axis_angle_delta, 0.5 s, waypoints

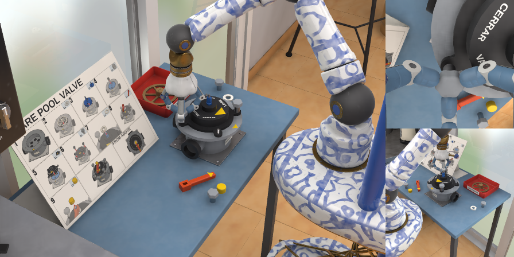R 494 122 126, 0 -1 -100, -100 3 0, 24, tips 0 -20 131, 17 10 131, -17 9 131. Base. Camera -188 1262 1195, 38 -66 -64, -87 -49 0

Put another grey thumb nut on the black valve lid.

position: 0.1 -0.1 -1.1; rotation: -0.53 0.81 -0.24 0.1; gripper: 0.9; thumb: 0.0 0.6 -0.3; index: -0.9 -0.5 -0.5; middle: 1.0 -0.5 -0.6
base: 0.0 0.0 0.0
